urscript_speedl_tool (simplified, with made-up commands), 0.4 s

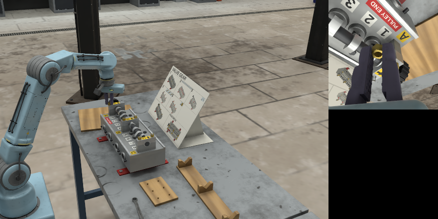R -252 712 1549, 0 100 -1, -99 0 12, 12. Base. Camera 922, 1 43 90, 100 -1 0

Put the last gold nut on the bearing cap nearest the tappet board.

speedl(in_tool([-0.146, -0.071, -0.006, 0.01, 0.00, -1.78]), a=5)
rq_move(255)
set_base([0.000, 0.000, 0.000])
